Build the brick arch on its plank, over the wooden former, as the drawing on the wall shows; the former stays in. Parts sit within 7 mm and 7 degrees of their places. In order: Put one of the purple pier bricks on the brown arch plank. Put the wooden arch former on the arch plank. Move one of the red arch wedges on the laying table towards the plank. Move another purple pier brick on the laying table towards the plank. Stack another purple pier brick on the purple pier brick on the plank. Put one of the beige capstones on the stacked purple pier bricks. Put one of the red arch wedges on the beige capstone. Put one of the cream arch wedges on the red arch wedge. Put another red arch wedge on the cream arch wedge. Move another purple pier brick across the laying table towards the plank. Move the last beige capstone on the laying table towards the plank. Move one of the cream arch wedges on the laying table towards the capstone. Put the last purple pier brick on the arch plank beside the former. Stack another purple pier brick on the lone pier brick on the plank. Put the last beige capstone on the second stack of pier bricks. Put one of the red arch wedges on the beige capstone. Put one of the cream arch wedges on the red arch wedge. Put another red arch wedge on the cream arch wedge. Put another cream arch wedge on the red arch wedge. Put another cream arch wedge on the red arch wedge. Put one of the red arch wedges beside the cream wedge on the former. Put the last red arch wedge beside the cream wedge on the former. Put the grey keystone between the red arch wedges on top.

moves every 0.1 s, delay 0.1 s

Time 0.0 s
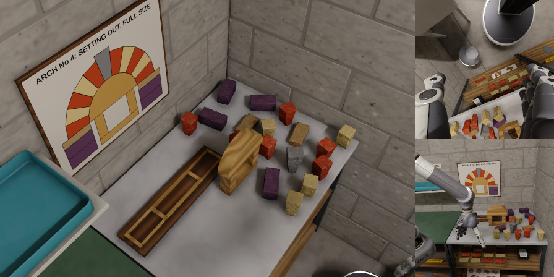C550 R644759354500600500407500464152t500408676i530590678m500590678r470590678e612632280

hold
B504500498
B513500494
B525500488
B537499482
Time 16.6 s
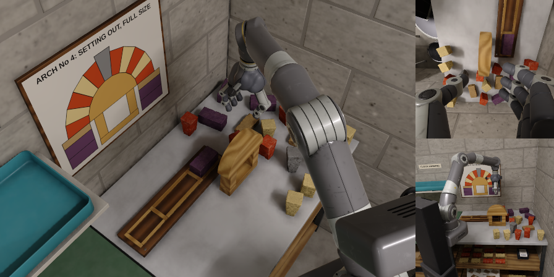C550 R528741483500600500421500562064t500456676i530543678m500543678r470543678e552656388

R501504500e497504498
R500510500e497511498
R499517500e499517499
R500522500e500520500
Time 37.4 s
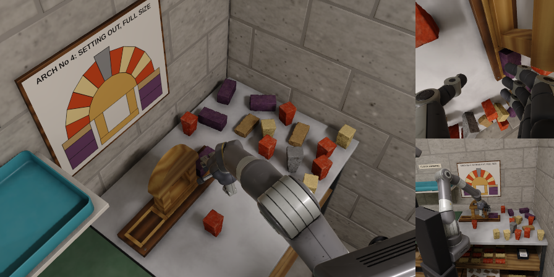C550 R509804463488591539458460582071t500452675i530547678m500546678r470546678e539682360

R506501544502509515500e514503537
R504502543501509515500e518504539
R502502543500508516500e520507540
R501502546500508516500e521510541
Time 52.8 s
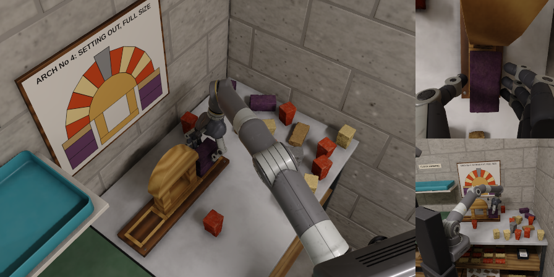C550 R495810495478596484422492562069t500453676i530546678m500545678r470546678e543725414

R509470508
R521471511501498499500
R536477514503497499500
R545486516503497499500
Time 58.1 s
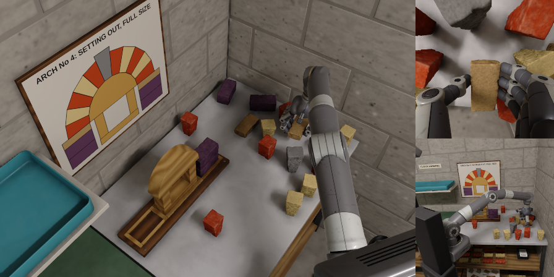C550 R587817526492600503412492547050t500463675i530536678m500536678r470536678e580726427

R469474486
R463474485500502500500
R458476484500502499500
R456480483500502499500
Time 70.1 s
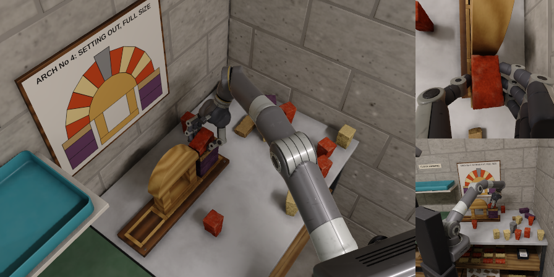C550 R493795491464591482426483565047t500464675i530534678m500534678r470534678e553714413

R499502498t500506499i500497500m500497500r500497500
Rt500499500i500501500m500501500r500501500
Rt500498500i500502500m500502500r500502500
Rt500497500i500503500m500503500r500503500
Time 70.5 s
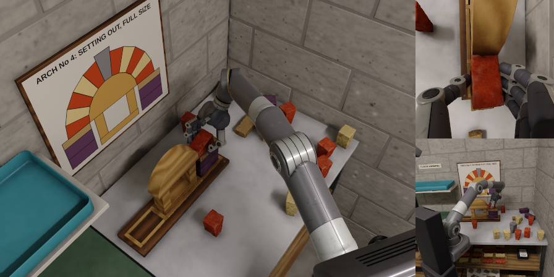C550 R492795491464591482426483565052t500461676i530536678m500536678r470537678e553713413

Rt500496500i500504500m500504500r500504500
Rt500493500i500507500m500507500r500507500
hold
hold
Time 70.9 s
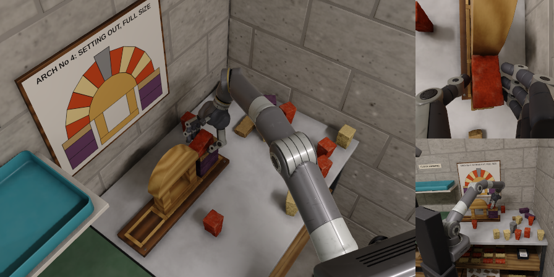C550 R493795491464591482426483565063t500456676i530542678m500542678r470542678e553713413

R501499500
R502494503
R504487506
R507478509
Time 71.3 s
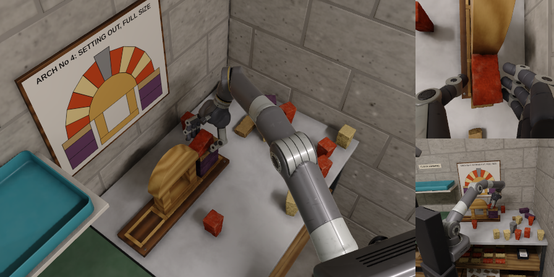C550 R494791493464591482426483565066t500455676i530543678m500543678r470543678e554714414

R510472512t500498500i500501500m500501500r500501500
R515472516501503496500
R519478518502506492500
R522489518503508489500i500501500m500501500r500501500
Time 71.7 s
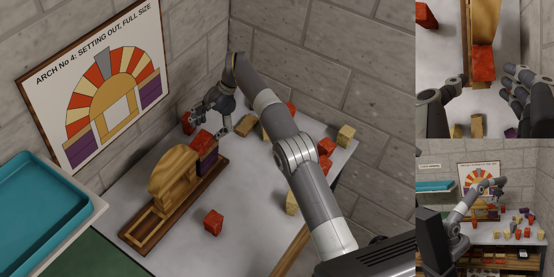C550 R500781499469594485428486568067t500453676i530544678m500544678r470544678e555717416

R526501518504509487500
R528507518505510486500
R528510518506510487500
R529513518507511487500
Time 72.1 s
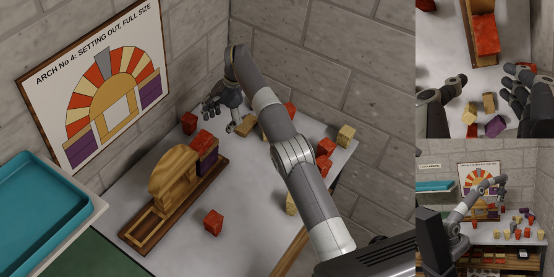C550 R512783507486599496437495577068t500453676i530544678m500544678r470544678e554720417

R530514518507511487500
R529514517507510488500
R529516517508510488500
R529516518509510488500
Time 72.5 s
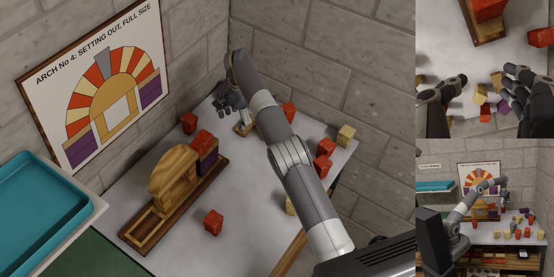C550 R526790515505600507450497586068t500453676i530544678m500544678r470544678e551720416

R529516518509510488500
R530516518510511489500e488506497
R530517518510511489500
R528517517511510490500
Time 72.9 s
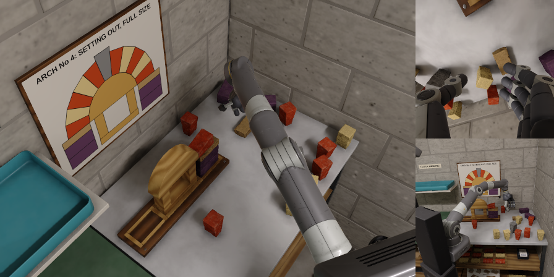C550 R540797524524595518464492593068t500453676i530544678m500544678r470545678e547724416

R529519517511509490500
R528519516511509490500
R525519515510508491500
R520517511508506493500
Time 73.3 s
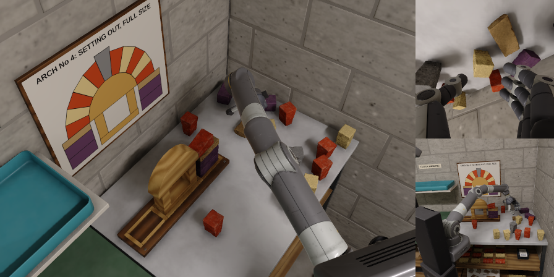C550 R554806532542586528476480595068t500453676i530544678m500544678r470545678e544729416

R515514508507504495500
R508508504
hold
hold
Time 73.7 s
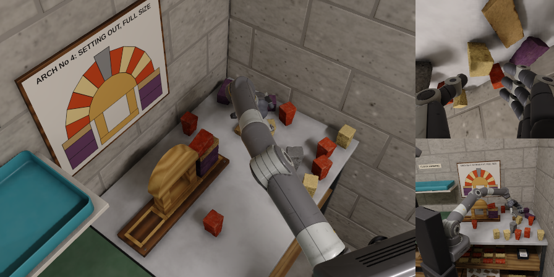C550 R557809533545583532478476595068t500453676i530544678m500544678r470545678e542732416

hold
hold
R501508500
R504517500
R505524501
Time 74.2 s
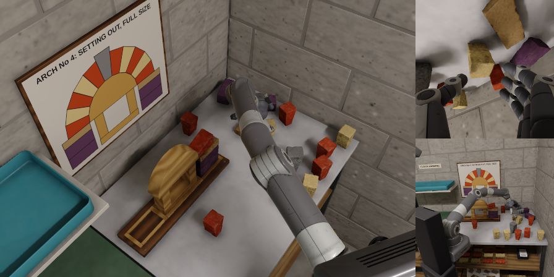C550 R558814533545583532477477595068t500453676i530544678m500544678r470545678e542733416

R505525501
R505523500
R505520500t500504500i500496500m500496500r500496500
R504514500t500512500i500488500m500488500r500488500
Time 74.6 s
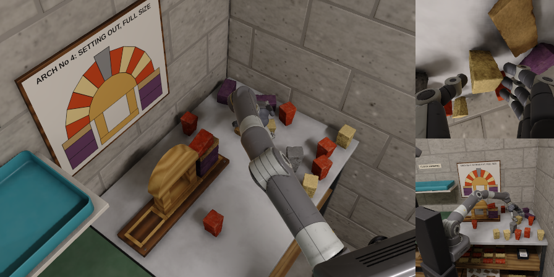C550 R560824534545583531478477595065t500455676i530543678m500543678r470543678e542737418

R502510500m500488500r500488500
Rt500511500i500490500m500490500r500494500
R500501500t500503499i500499499m500499499r500499499
Rt500511497i500496498m500496498r500495498
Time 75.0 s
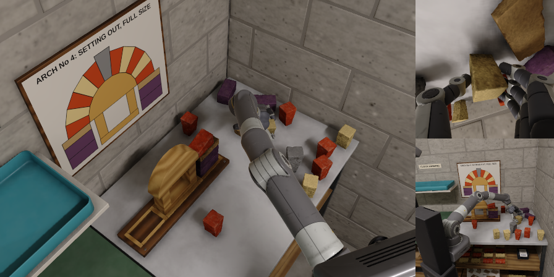C550 R560825534545583531478477595050t500463675i530536677m500536677r470535678e542739418

Rt500519494i500491497m500491497r500490497
R500499500t500519495i500490498m500490498
R500492499t500521494i500487498m500487498r500488498
R499482499500499500500
R496471498498497503500m500488498
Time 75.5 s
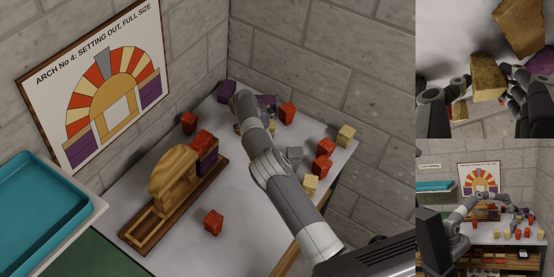C550 R560821533544584531476477594048t500463675i530535678m500535678r470534678e542736418

R493467495494496506500
R490469493493496507500
R488475492494496507500
R492485495496497504500
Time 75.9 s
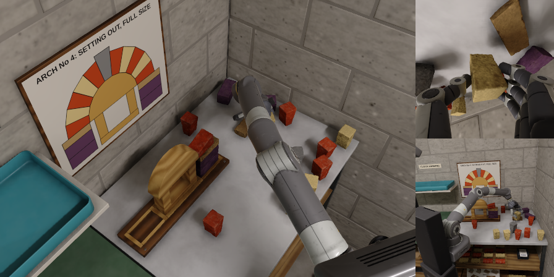C550 R555809530534590526472483595048t500463675i530535678m500534678r470534678e547727417

R498494498
hold
hold
R491490494497498504500
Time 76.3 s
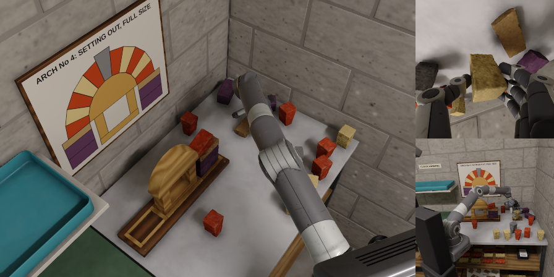C550 R555809530534591526472484595048t500463675i530535678m500534678r470534678e547726417

R482480488494496507500
R476472484492494509500
R473471482491492511500
R472469482490491513500
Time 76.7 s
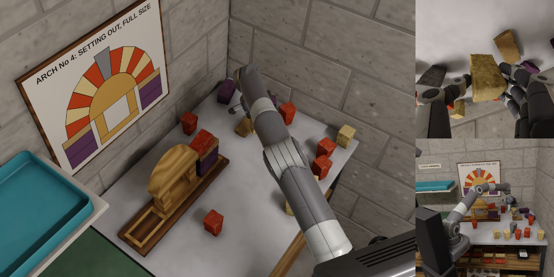C550 R545799524520596518465490593048t500463675i530535678m500534678r470534678e551719415

R471469481490491514500
R472470481491491514500
R472470482491491515500
R472471482491491515500
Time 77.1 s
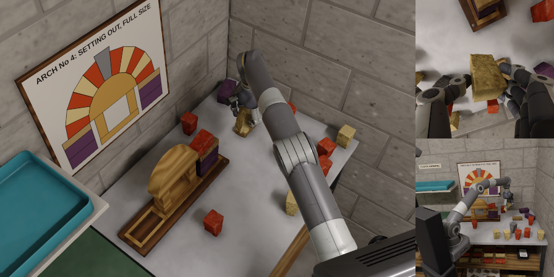C550 R530785514494600504452494588048t500463675i530535678m500534678r470534678e557715416

R472472482492491515500
R471473481492491515500
R471475481492491516500
R471479482493491516500
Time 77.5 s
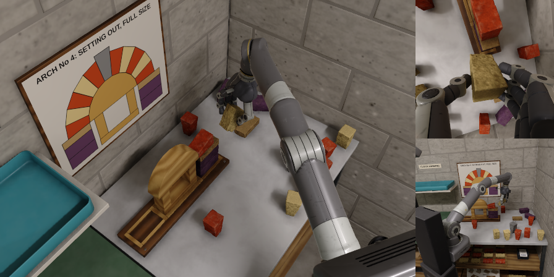C550 R518775507475596492443492582048t500463675i530535678m500534678r470534678e561715417

R470483482493491516500
R467490481493491516500
R468500482494491516500
R469508483494492515500
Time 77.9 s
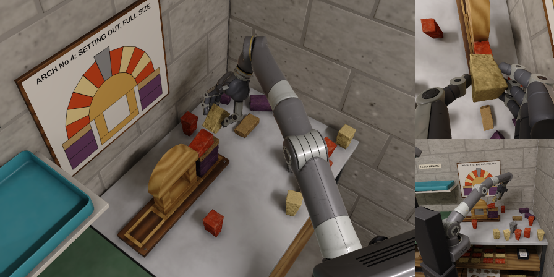C550 R504771499455587478435485574048t500463675i530535678m500534678r470534678e563717419

R472513484495493514500
R481516488497495510500
R490516491498498505500
R496509495499499502500
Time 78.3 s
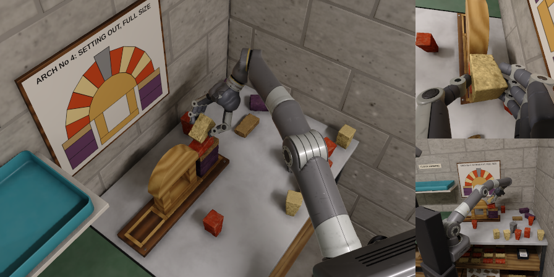C550 R494778493445578470432479570048t500463675i530535678m500534678r470534678e563718420

hold
hold
R501499500
R500500500
R499506498
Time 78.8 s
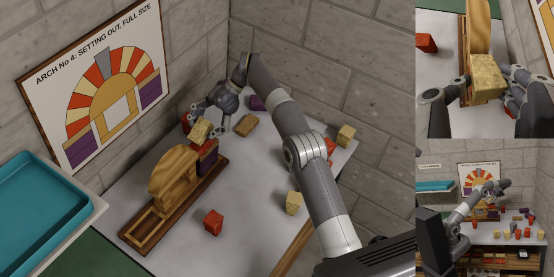C550 R494779493445578470432479570048t500463675i530535678m500534678r470534678e563719420

R498511496500501500500e496494495
R498511496
R498508497
R499506498
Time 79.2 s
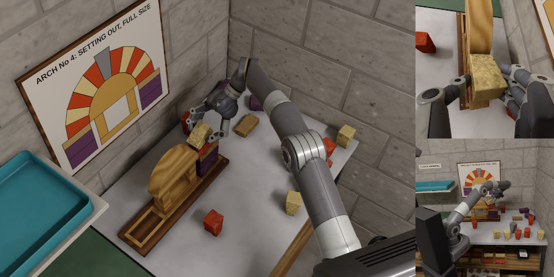C550 R493784491445578470432479570048t500463675i530535678m500534678r470534678e561717419

R499504498t500516496i500491498m500491498r500492498
R499502498t500505499i500497500m500497500r500497500
Rt500499500i500501500m500501500r500501500
Rt500498500i500502500m500502500r500502500
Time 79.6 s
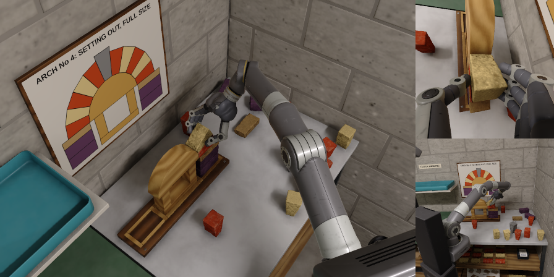C550 R492785491445578470432479570051t500461676i530535678m500535678r470534678e561717418

Rt500498500i500503500m500503500r500504500
Rt500497500i500504500m500504500r500504500
R500501500t500492500i500508500m500508500r500508500
Rt500494500r500507500
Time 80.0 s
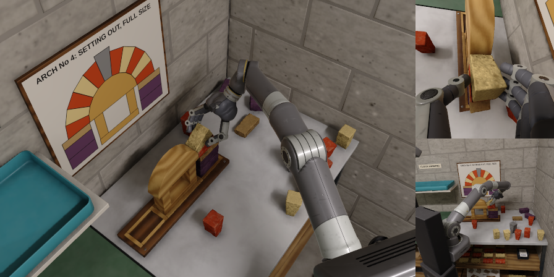C550 R492785491445578470432479570059t500458676i530540678m500540678r470539678e561717419

hold
hold
R500501500
Rr500501500
hold
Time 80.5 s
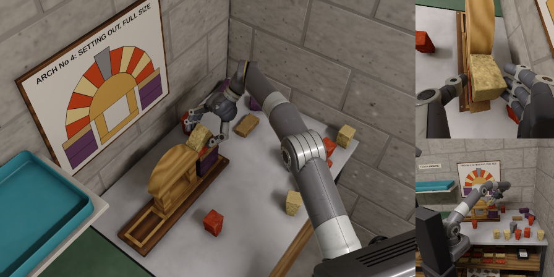C550 R492785491445578470432479570067t500454675i530544678m500544678r470544678e561717419

hold
R503492502
R505484506
R508475510
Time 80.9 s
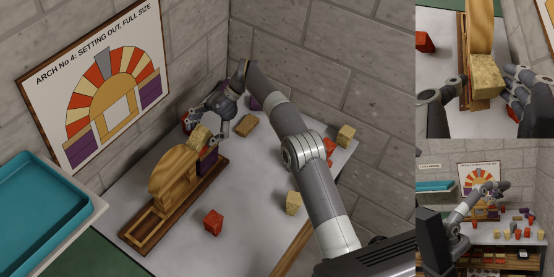C550 R493782492445578470432479570067t500454675i530544678m500544678r470544678e562718419

R511469513501500500500
R515469515504501497500
R519475515507502492500
R522487515509502489500
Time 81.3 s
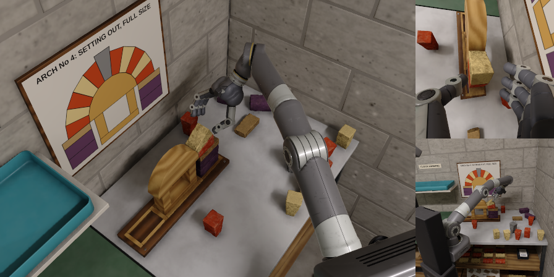C550 R500769499449583476432478570067t500454675i530544678m500544678r470544678e563720421

R525500516510503487500
R527508518511504485500
R527510519511503484500
R526512519510503485500
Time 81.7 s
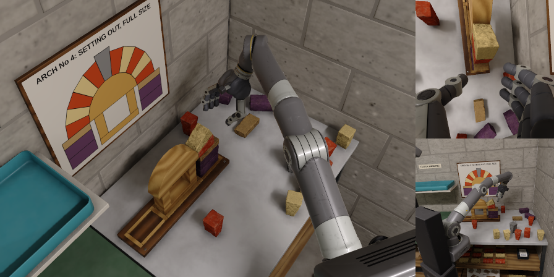C550 R514772508470595494431483570067t500454675i530544678m500544678r470544678e561715418

R527514521511504485500
R528514520511504485500
R527514520511503484500
R527516521511503484500
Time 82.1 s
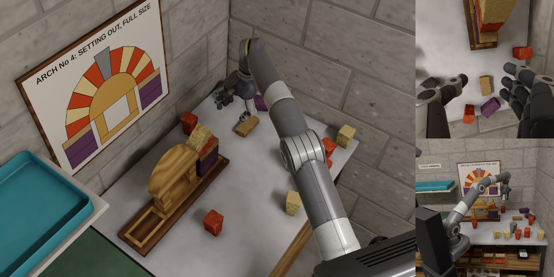C550 R526779517492599510431487572067t500454675i530544678m500544678r470544678e558713415

R527517521512504485500
R527516520512504485500
R527516520512503485500
R527517521512503485500
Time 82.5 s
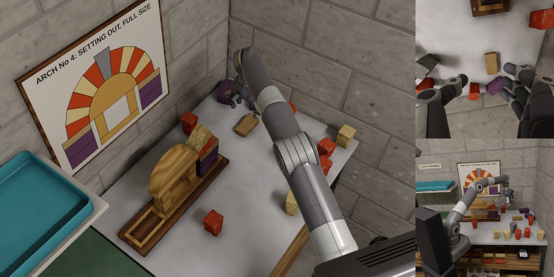C550 R538785526513596525433490573067t500454675i530544678m500544678r470544678e553713413

R528518520512503485500
R528518520512503485500
R527518520513503486500e480513498
R528518521513503486500e479518498
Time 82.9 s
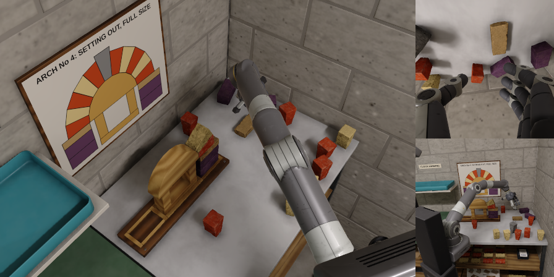C550 R551792535534585540434491575067t500454675i530544678m500544678r470544678e546717412

R528518521513503486500
R528519520513503486500
R528520520513503486500
R527521520512503486500
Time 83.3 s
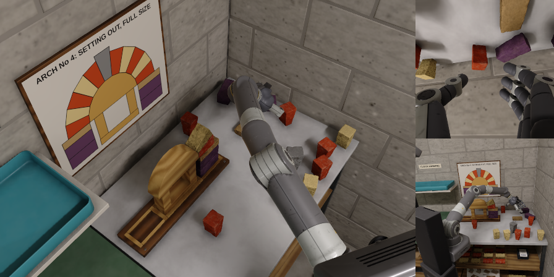C550 R564799545552567552436490576067t500454675i530544678m500544678r470544678e539729413

R525521519511502487500
R520518515510501490500
R515515510508501493500
R508509505504500496500
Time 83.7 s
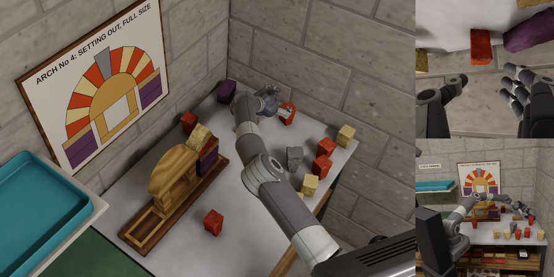C550 R574807552563550559437489577067t500454675i530544678m500544678r470544678e536744416

hold
hold
R500501500
R501503501
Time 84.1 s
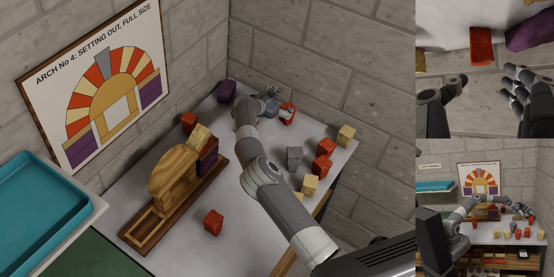C550 R574807552563549560436489576067t500454675i530544678m500544678r470544678e536745416

R505510502
R508519504
R511528506
R513533507
